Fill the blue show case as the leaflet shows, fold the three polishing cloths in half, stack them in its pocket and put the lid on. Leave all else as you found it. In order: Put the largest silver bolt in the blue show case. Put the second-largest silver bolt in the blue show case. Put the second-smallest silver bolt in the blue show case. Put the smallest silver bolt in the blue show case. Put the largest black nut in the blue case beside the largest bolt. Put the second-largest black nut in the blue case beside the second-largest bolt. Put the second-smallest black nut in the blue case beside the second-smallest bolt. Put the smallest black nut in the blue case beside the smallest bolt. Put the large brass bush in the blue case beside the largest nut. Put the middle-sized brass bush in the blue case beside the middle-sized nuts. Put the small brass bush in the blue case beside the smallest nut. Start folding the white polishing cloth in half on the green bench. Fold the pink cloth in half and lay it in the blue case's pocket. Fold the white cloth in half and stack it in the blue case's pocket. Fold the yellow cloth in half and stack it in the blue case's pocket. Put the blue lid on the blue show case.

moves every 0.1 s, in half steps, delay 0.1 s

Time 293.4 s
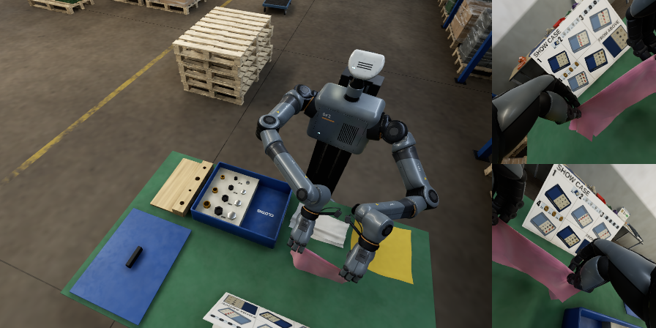C549 R559739356500600499448499415001t517541622i525562623m506554625r487554621e526681455 L595738333498600498552502585000t518458624i525442623m506449626r487450621e683719398

R506470544502522500500 L486470518500522500500
R506476544502522500500 L486476520502522500500
R508480544500522500500e492488508 L486478520502522500500
R508482544500522500500e494490506 L484480520500522500500
R508484544502522500500e496492504 L484482520500520500500
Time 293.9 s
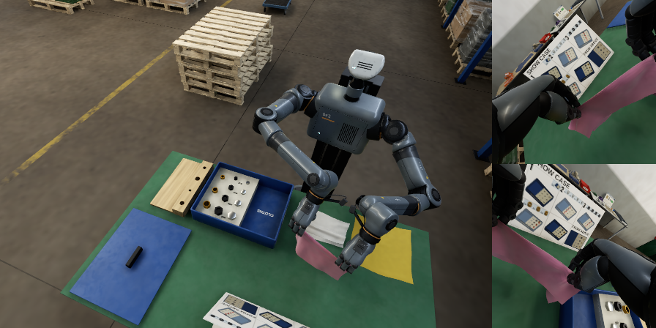C549 R561731368500600498432499427001t517541622i525562623m506554625r487554621e523676458 L592730338498600499569502573000t518458624i525442623m506449626r487450621e683716396

R508484542502520500500 L482484522500520500500
R508486542502522500500 L482484522500522500500
R508486542502522500500 L482486522502522500500
R508486542500522500500 L480486524502522500500
R508488542500522500500 L480486524500522500500
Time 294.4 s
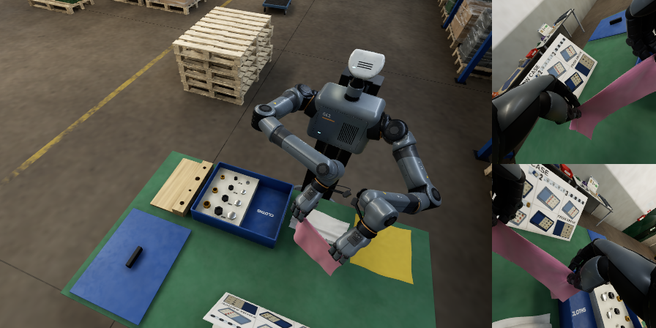C549 R563727380500600499418499443001t517541622i525562623m506554625r487554621e522673460 L587725344498600499582502557000t518458624i525442623m506449626r487450621e681714395

R508488540502522500500 L478488526500522500500
R508490540502520500500e504482502 L476490526500522500500
R506492542502520500500e504468506 L476492528500520500500
R504494542500522500500e506470504 L474494530502520500500
R504494540500522500500e506470504 L472494530500522500500
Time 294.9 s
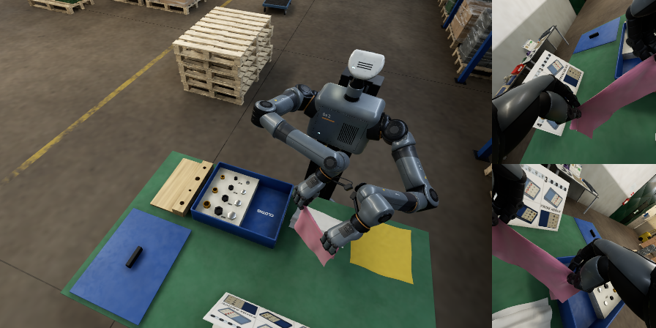C549 R565724392499600499408499461001t517541622i525562623m506554625r487554621e522668461 L581722351499600500592501539000t518458624i525442623m506449626r487450621e677713394

R502496540502522500500e506468506 L472496530500522500500
R502498540502522500500e506468508 L470498532500522502500
R502500540502522500500e506472508 L470498534500522502500
R502500540502520500500e506472508 L470498534500522500500
R502498540500520500500e506472508 L470500534500520500500
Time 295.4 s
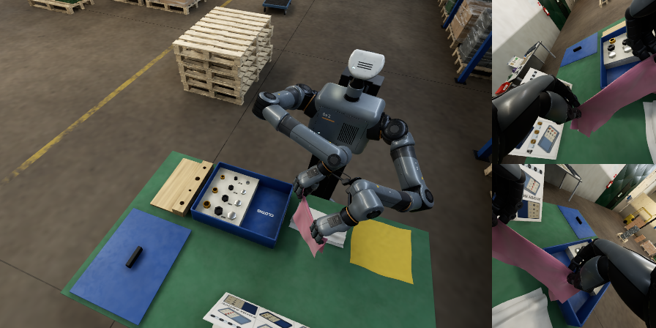C549 R565723403499600500402499481001t517541622i525562623m506554625r487554621e523660463 L572721360498600500598502518000t518458624i525442623m506449626r487450621e672713393

R502498540500522500500e508472508 L468500536502520500500
R500500538500522500500e508472510 L468500538502522500500
R500500536502522500500e508472510 L468500538500522500500
R498500536502522500500e508472510 L466498538500522500500
R496500538500522500500e506472514 L462498540500522500500
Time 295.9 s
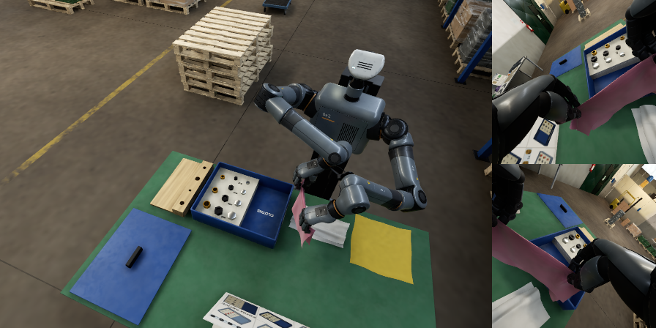C549 R566723414499600500400499502001t517541622i525562623m506554625r487554621e525652466 L564722370499600500600502498000t518458624i525442623m506449626r487450621e665713392

R492500538500520498500e504472518 L460498540500520500500
R488500536502520498500e502472520 L456500542500520500500
R482498534502520500500e502472522 L454500538500518500500
R480500530500516500500e500474524 L456500534500516500500
R478500524500512500500e492484522 L460500528500514502500
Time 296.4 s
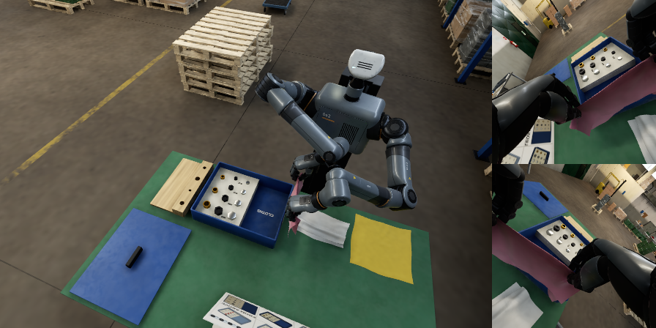C549 R563723424500600500402500522001t517541622i525562623m506554625r487554621e526644471 L552721381499600501598501478000t518458624i525442623m506449626r487450621e654711392

R478500520502510500500 L464498524500510502500
R480498518502510500500 L468500522500508500500
R482500516500508500500 L470500518500506500500
R484500512500506500500 L476500514498506500500
R488500510500504500500 L482500514498506500500
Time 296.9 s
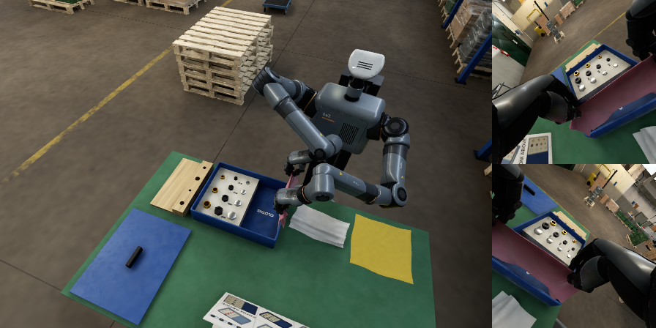C549 R557723429500600500405500531001t517541622i525562623m506554625r487554621e523642476 L542721388499600501595501469000t518458624i525442623m506449626r487450621e645709394

R490500508500504500500 L486498510
R492500506 L488498506500502500500
R496500504500502500500 L494500504
hold
hold
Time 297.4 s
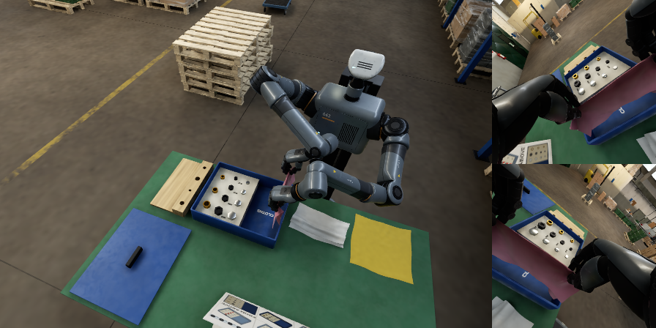C549 R554723431500600500406500534001t517541622i525562623m506554625r487554621e521642478 L538721390499600500594501465000t518458624i525442623m506449626r487450621e641708394

hold
hold
hold
hold
hold
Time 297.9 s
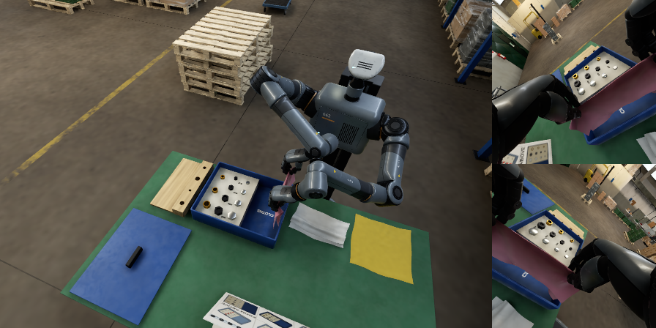C549 R555723431500600500406500535001t517541622i525562623m506554625r487554621e521642478 L539721390499600500594501465000t518458624i525442623m506449626r487450621e641708394

hold
hold
hold
hold
hold
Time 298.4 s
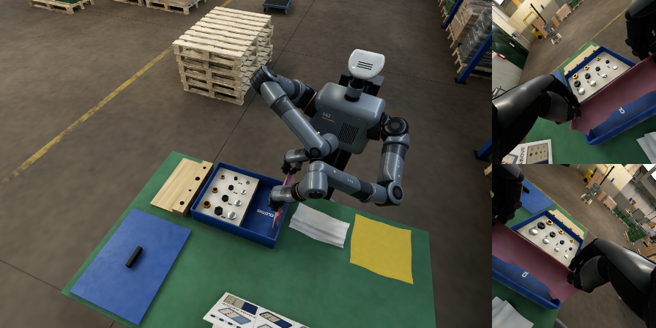C549 R555723431500600500406500535001t517541622i525562623m506554625r487554621e521642478 L539721390499600500594501465000t518458624i525442623m506449626r487450621e641708394

hold
hold
hold
hold
hold
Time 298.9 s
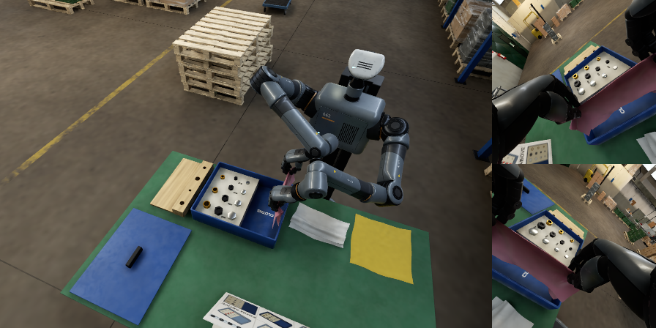C549 R555723431500600500406500535001t517541622i525562623m506554625r487554621e521642478 L539721390499600500594501465000t518458624i525441623m506449626r487450621e641708394

hold
hold
hold
hold
hold
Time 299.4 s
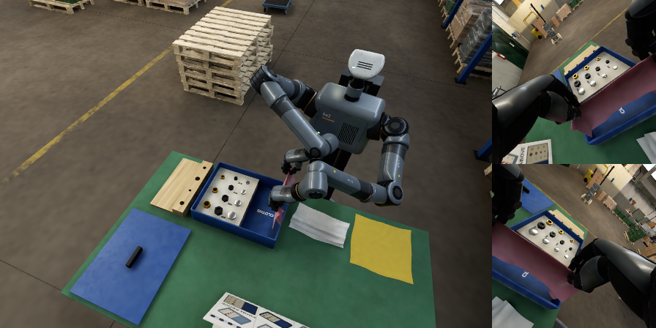C549 R555723431500600500406500535001t517541622i525562623m506554625r487554621e521642478 L539721390499600500594501465000t518458624i525441623m506449626r487450621e641708394

hold
hold
hold
hold
hold
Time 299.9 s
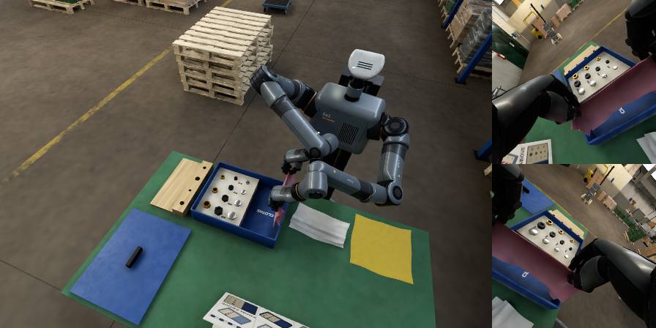C549 R554723431500600500406500535001t517541622i525562623m506554625r487554621e521642478 L539721390499600500594501465000t518458624i525441623m506449626r487450621e641708394

hold
hold
hold
hold
hold
hold
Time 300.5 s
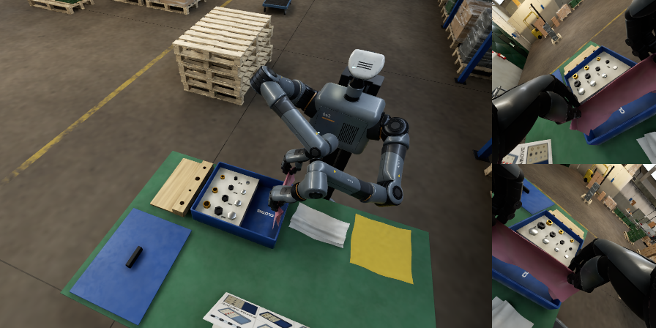C549 R554723431500600500406500535001t517541622i525562623m506554625r487554621e521642478 L539721390499600500594501465000t518458624i525441623m506449626r487450621e641708394

hold
hold
hold
hold
hold
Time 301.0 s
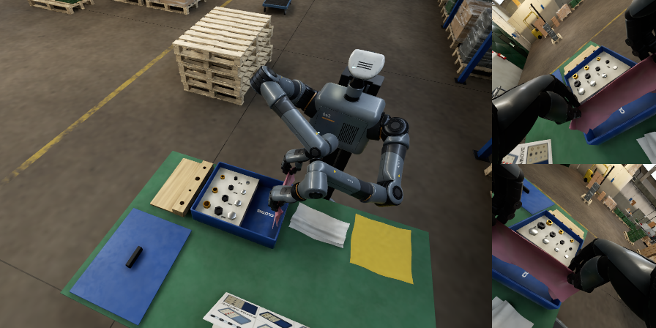C549 R554723431500600500406500535001t517541622i525562623m506554625r487554621e521642478 L539721390499600500594501465000t518458624i525441623m506449626r487450621e641708394

hold
hold
hold
hold
hold
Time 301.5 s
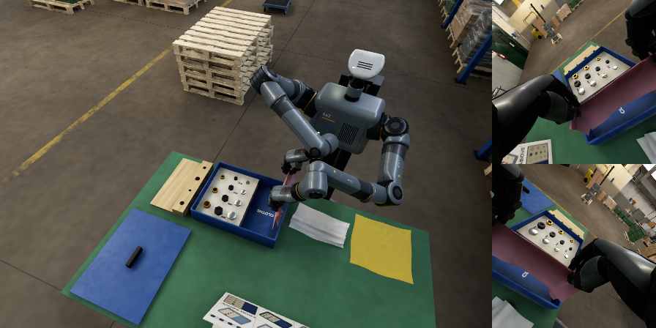C549 R554723431500600500406500535001t517541622i525562623m506554625r487554621e521642478 L539721390499600500594501465000t518457624i525441623m506449626r487450621e641708394

hold
hold
hold
hold
hold
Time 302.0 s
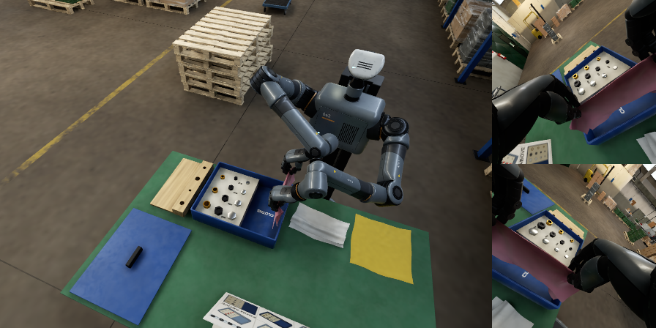C549 R554723431500600500406500535001t517541622i525562623m506554625r487554621e521642478 L539721390499600500594501465000t518457624i525441623m506449626r487450621e641708394

hold
hold
hold
hold
hold
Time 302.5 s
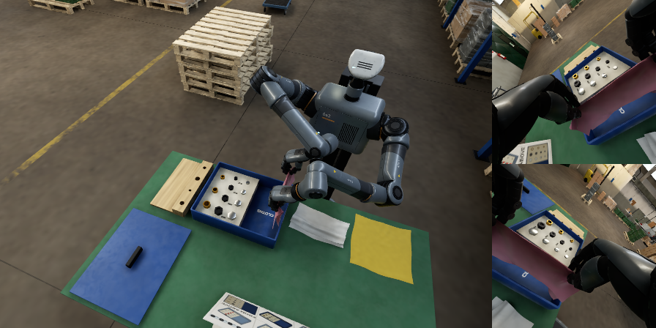C549 R554723431500600500406500535001t517541622i525562623m506554625r487554621e521642478 L539721390499600500594501465000t518457624i525441623m506449626r487450621e641708394

hold
hold
hold
hold
hold
hold
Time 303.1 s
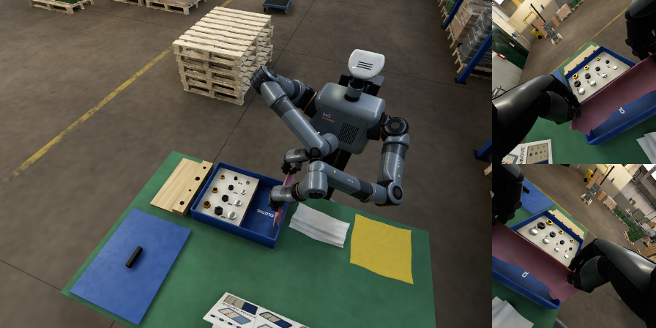C549 R554723431500600500406500535001t517541622i525562623m506554625r487554621e521642478 L539721390499600500594501465000t518457624i525441623m506449626r487450621e641708394

hold
hold
hold
hold
hold
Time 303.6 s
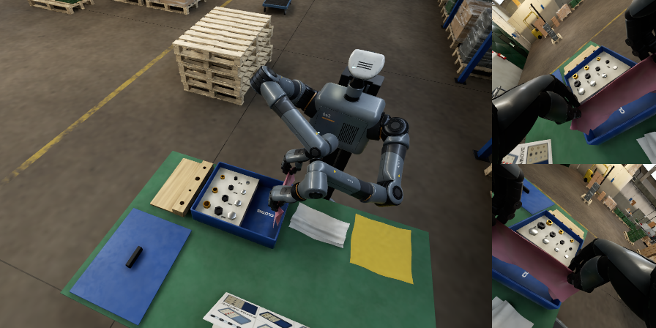C549 R554723431500600500406500535001t517541622i525562623m506554625r487554621e521642478 L539721390499600500594501465000t518457624i525441623m506449626r487450621e641708394

hold
hold
hold
hold
hold
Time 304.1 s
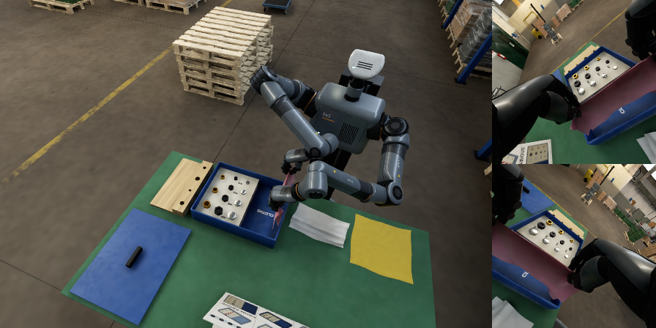C549 R554723431500600500406500535001t517541622i525562623m506554625r487554621e521642478 L539721390499600500594501465000t518457624i525441623m506449626r487450621e641708394

hold
hold
hold
hold
hold
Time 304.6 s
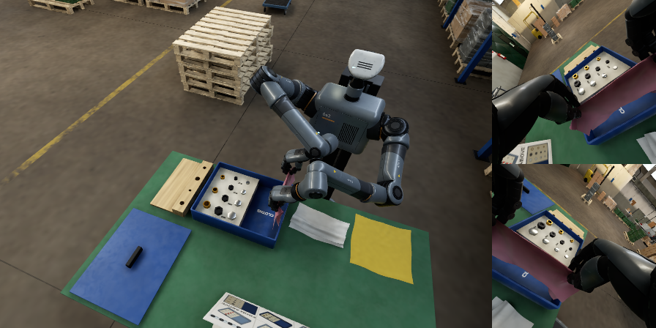C549 R554723431500600500406500535001t517541622i525562623m506554625r487554621e521642478 L539721390499600500594501465000t518457624i525441623m506449626r487450621e641708394

hold
hold
hold
hold
hold
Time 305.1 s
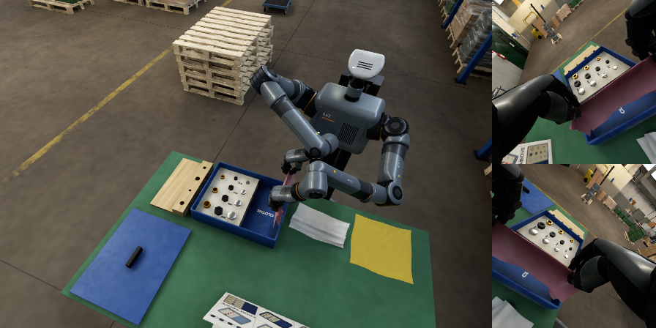C549 R554723431500600500406500535001t517541622i525562623m506554625r487554621e521642478 L539721390499600500594501465000t518457624i525441623m506449626r487450621e641708394

hold
hold
hold
hold
hold
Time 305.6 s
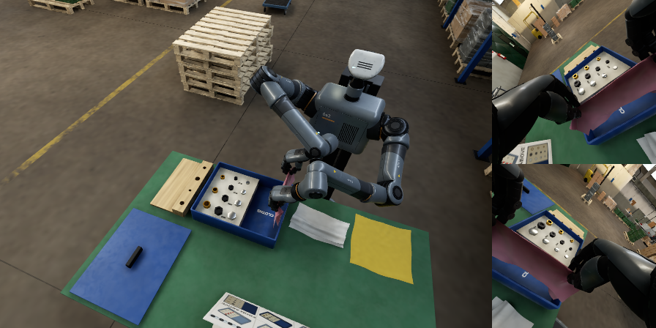C549 R554723431500600500406500535001t517541622i525562623m506554625r487554621e521642478 L539721390499600500594501465000t518457624i525441623m506449626r487450621e641708394

hold
hold
hold
hold
hold
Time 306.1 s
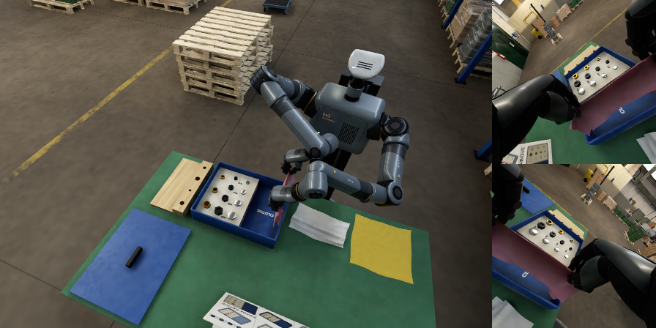C549 R554723431500600500406500535001t517541622i525562623m506554625r487554621e521642478 L539721390499600500594501465000t518457624i525441623m506449626r487450621e641708394

hold
hold
hold
hold
hold
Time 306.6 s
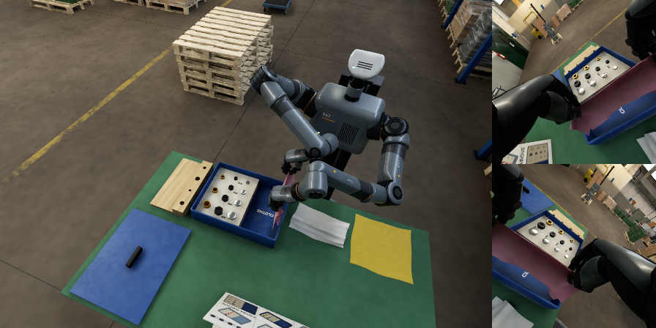C549 R554723431500600500406500535001t517541622i525562623m506554625r487554621e521642478 L539721390499600500594501465000t518457624i525441623m506449626r487450621e641708394

hold
hold
hold
hold
hold
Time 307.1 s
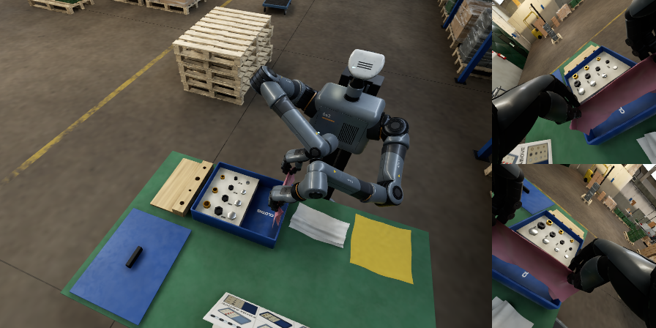C549 R554723431500600500406500535001t517541622i525562623m506554625r487554621e521642478 L539721390499600500594501465000t518457624i525441623m506449626r487450621e641708394

hold
hold
hold
hold
hold
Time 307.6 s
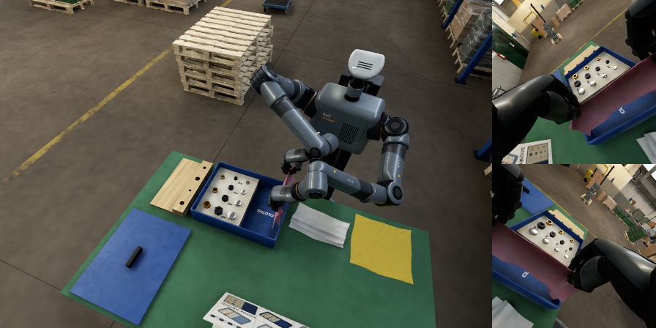C549 R554723431500600500406500535001t517541622i525562623m506554625r487554621e521642478 L539721390499600500594501465000t518457624i525441623m506449626r487450621e641708394

hold
hold
hold
hold
hold
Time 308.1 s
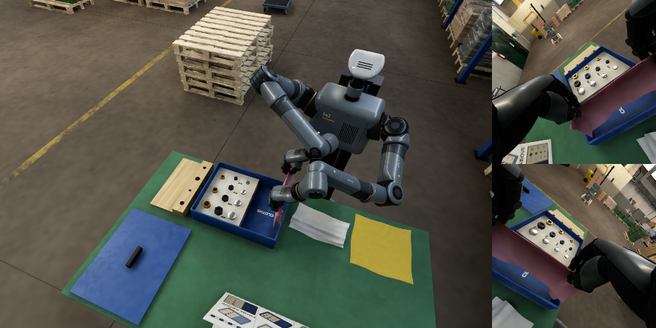C549 R554723431500600500406500535001t517541622i525562623m506554625r487554621e521642478 L539721390499600500594501465000t518457624i525441623m506449626r487450621e641708394

hold
hold
hold
hold
hold
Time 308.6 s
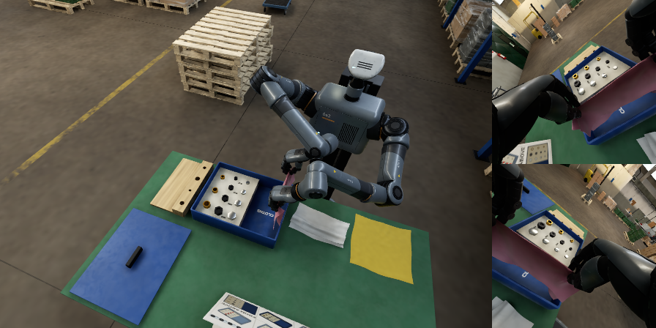C549 R554723431500600500406500535001t517541622i525562623m506554625r487554621e521642478 L539721390499600500594501465000t518457624i525441623m506449626r487450621e641708394

hold
hold
hold
hold
hold
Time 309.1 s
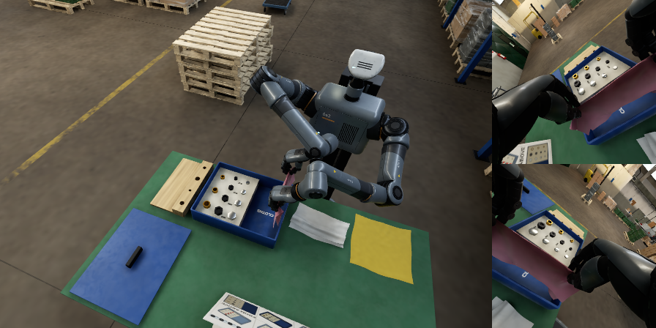C549 R554723431500600500406500535001t517541622i525562623m506554625r487554621e521642478 L539721390499600500594501465000t518457624i525441623m506449626r487450621e641708394

hold
hold
hold
R498504502 L496504502
R494508502 L494510502
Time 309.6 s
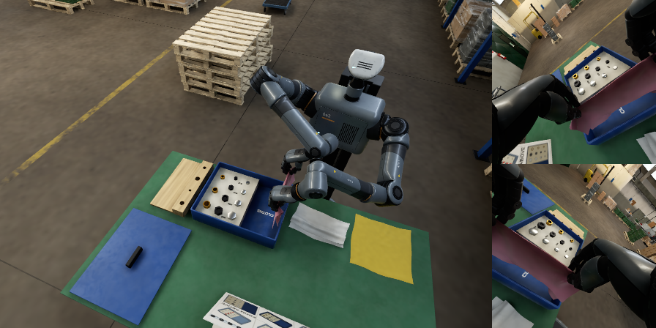C549 R554723431500600500406500535001t517541622i525562623m506554625r487554621e521642478 L538721390499600500594501465000t518457624i525441623m506449626r487450621e641708394

R492512502 L492514504
R490516504 L490516504
R490518504 L488518504500502500500
R490520504 L490522504
R492524504 L494524504
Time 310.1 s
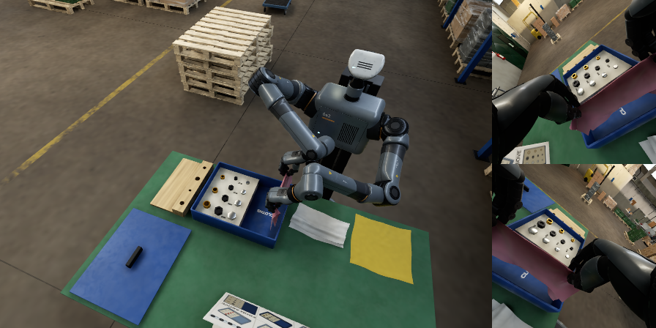C549 R552728432500600500406500535001t517541622i525562623m506554625r487554621e519644479 L536726391499600500594501465000t518457624i525441623m506449626r487450621e640710395

R496526504 L496526504
R498526502 L496526502
R498526500 L498526500
R500526500 L500526500
R500526500 L500528500
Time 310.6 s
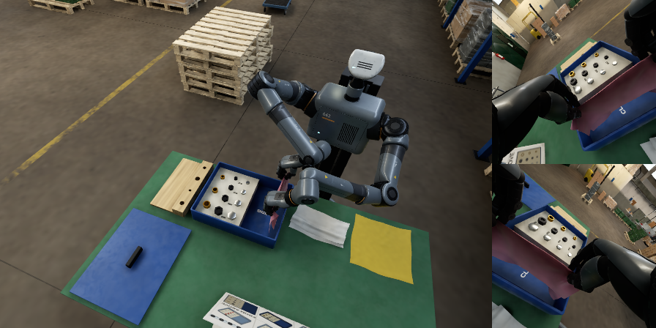C549 R551735432500600500406500535001t517541622i525562623m506554625r487554621e518647477 L535733391499600500594501465000t518457624i525441623m506449626r487450621e640713396

R500526500 L500526502
R500528500e504506490 L500526502
R500528502 L500528500
R500526502 L500528500
R500526500 L500526500
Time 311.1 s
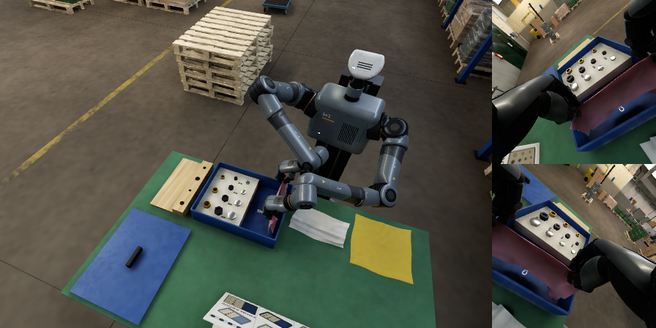C549 R551743433500600500406500535001t517541622i525562623m506554625r487554621e519650473 L535741391499600500594501465000t518457624i525441623m506449626r487450621e640716398

R500526500 L500526500
R500526500 L500526500
R502526500 L502526500
R506526498 L506526498
R508524498500500498500 L508526498
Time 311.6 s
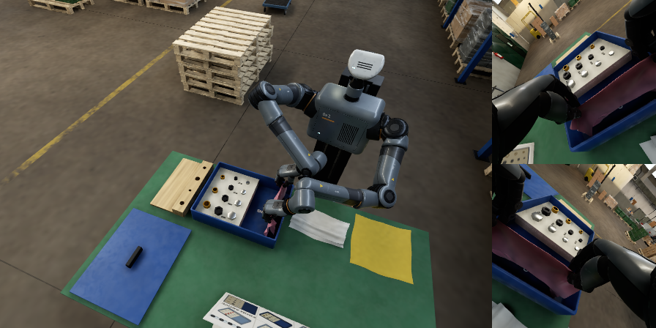C549 R551750432500600500406500535001t517541622i525562623m506554625r487554621e520654470 L535748391499600500594501465000t518457624i525441623m506449626r487450621e641719399

R508520496 L508522498
R508518498 L508518498
R508516498 L508516498
R506514498 L508514498
R506510498 L506510498
